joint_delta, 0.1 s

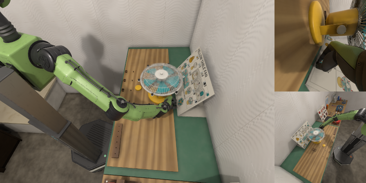R joints -24 59 55 18 8, 342 -692 29, 35 -65 -68, 89 45 4, 2, tips 16 34 125, 16 57 126, 7 45 63, -11 42 56. Torso joints 823. Base. Camera -220 -710 887, 53 29 -79, 40 -91 -7

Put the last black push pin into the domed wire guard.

R491505498519499498t502511497i502489497m500500500r500501500
